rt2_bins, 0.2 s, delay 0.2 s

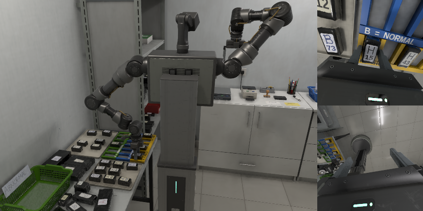R 339 -307 1389, 0 0 -100, 0 -100 0, 110. L 73 285 787, 0 0 -100, 100 -5 0, 46. Base. Camera -1336 -99 1729, 91 15 -37, 16 -99 -1

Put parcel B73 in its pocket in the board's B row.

0 128 128 128 128 128 128 0 115 128 142 126 129 130 134 128 128 128
